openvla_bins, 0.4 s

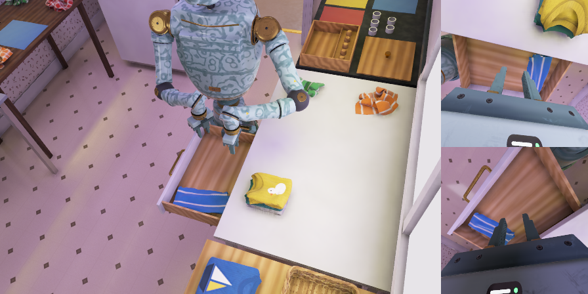R -78 -67 1780, 11 60 79, 79 -53 30, 34. L 60 3 1676, 10 61 79, -37 76 -54, 34. Base. Camera 2279, -11 -61 -79

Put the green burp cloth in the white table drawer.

128 128 128 128 128 128 79 128 128 128 128 128 128 78 122 129 155
